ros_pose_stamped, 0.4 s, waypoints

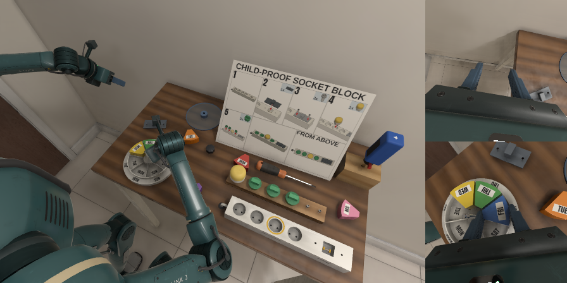R 423 45 40, 14 55 -82, 97 -23 0, 50. L 522 363 125, 59 8 -80, 14 -99 1, 54. Base. Camera 202 -364 692, 45 35 -82, 60 -80 -1
right_pose: {position: {x: 0.4228, y: 0.0446, z: 0.0403}, orientation: {x: -0.748, y: -0.592, z: -0.236, w: 0.184}}
right_gripper: {position: 0.0498}
left_pose: {position: {x: 0.5222, y: 0.3633, z: 0.1246}, orientation: {x: -0.947, y: -0.070, z: -0.312, w: 0.019}}
left_gripper: {position: 0.0538}
base: {forward: 0.0000, left: 0.0000, turn_left: 0.000}

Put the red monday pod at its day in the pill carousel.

right_pose: {position: {x: 0.4228, y: 0.0446, z: 0.0434}, orientation: {x: -0.748, y: -0.592, z: -0.237, w: 0.184}}
right_gripper: {position: 0.0648}
base: {forward: -0.0001, left: -0.0001, turn_left: 0.000}
